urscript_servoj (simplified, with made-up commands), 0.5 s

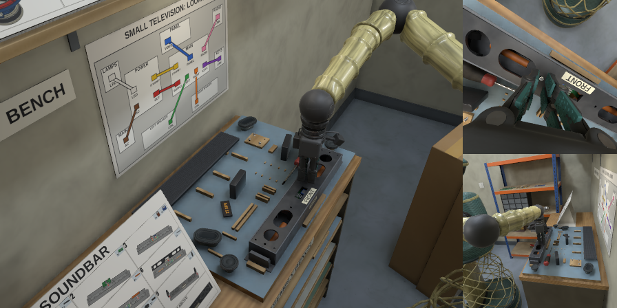R joints 115 55 64 126 98 78 -105, 589 -216 88, 0 0 -100, 15 99 0, 15. Torso joints 569. Base. Camera 631 727 897, 15 -77 -62, -98 -18 -1
servoj([2.0053, 0.9677, 1.1099, 2.1990, 1.7170, 1.3560, -1.8370])
rq_move(221)
set_torso([0.569])
set_base([0.000, 0.000, 0.0000])

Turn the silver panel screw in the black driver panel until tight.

servoj([1.9638, 0.9598, 1.1584, 2.2066, 1.7071, 1.3744, -2.8094])
rq_move(255)
